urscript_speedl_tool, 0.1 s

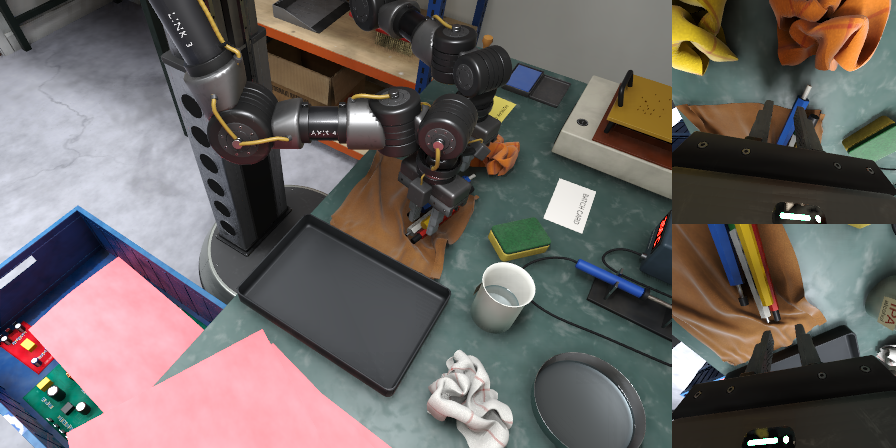R 156 661 519, -2 100 -4, 66 -2 -75, 31. L 248 685 697, 0 100 0, 69 0 -73, 30. Base. Camera 741, 0 79 61, 100 0 0

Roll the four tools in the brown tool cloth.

speedl(in_tool([0.000, 0.000, 0.000, 0.00, 0.00, 0.00]), a=5) # right
rq_move(183) # right
speedl(in_tool([0.030, 0.034, -0.040, 0.01, -0.01, 0.23]), a=5) # left
rq_move(186) # left
set_base([0.000, 0.000, 0.00])
